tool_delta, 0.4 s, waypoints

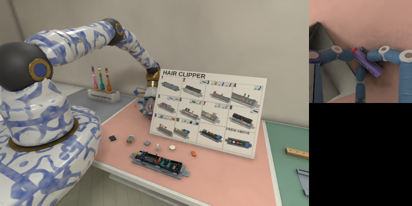R -26 449 771, -5 87 -49, 9 49 86, 27, tips 0 -22 132, 19 11 132, -19 11 133. Base. Camera 467, -1 44 90, 100 2 0

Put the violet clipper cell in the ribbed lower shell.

R500500501500500500491t500505501i496498501m505497500 B500500500
